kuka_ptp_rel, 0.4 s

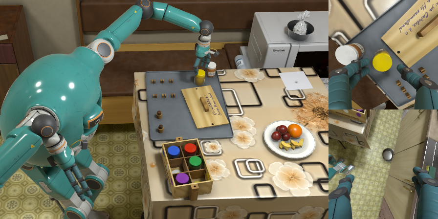R joints -18 89 92 137 113 -106 94, 286 -377 1083, 39 -1 -92, 62 -73 28, 126, tips 0 -75 146, 12 74 147, -12 74 147. L joints 73 102 -67 77 -71 75 -112, 445 599 849, -1 -3 -100, -25 -97 3, 60, tips 0 39 145, 12 -38 147, -12 -38 147. Torso joints 405. Base. Camera 770 -1122 2241, -20 69 -70, 95 31 3

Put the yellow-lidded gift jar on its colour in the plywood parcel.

R: PTP_REL {A1 -0.11, A2 -0.06, A3 -0.24, A4 0.10, A5 -0.15, A6 0.17, A7 -0.05}
L: PTP_REL {A1 0.22, A2 -1.19, A3 -2.31, A4 -0.71, A5 0.14, A6 -2.04, A7 -0.31}
L: GRIP(60.8)
SET_torso({t1 0.8})
